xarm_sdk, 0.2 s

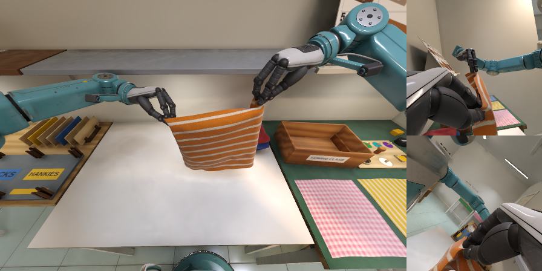R 447 -140 1166, -14 47 -87, -24 84 49, 0, tips 13 40 125, 22 50 126, 4 47 123. L 461 99 1090, -56 -57 -60, -22 80 -56, 0, tips 15 -43 124, 22 -50 126, 5 -48 125. Base. Head 0 46. Camera 159 0 1337, 70 0 -72, 0 -100 0
right.set_servo_cartesian([446.6, -140.0, 1165.8, 150.7, -0.1, -163.9])
right.set_gripper_position(0)
right.move_thumb(12.7, 40.2, 124.8)
right.move_index(22.0, 50.3, 125.7)
right.move_middle(3.8, 46.9, 123.2)
left.set_servo_cartesian([460.7, 99.0, 1090.4, -137.1, -34.8, 167.4])
left.set_gripper_position(0)
left.move_thumb(15.1, -42.8, 123.8)
left.move_index(21.8, -50.3, 125.7)
left.move_middle(4.6, -47.5, 125.1)
base.move(0.0, 0.0, 0.0)
head.move(0.0, 45.8)

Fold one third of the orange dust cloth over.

right.set_servo_cartesian([447.2, -145.6, 1161.0, 149.7, 0.1, -168.4])
right.set_gripper_position(4)
right.move_thumb(19.2, 73.8, 107.9)
right.move_index(18.1, 26.9, 114.1)
right.move_middle(4.8, 40.1, 119.4)
left.set_servo_cartesian([459.3, 102.6, 1110.3, -139.5, -28.6, 165.1])
left.set_gripper_position(1)
left.move_thumb(19.1, -72.3, 108.4)
left.move_index(18.5, -28.4, 114.8)
left.move_middle(5.0, -36.9, 118.9)
base.move(0.0, -0.1, 0.0)
head.move(0.0, 45.6)
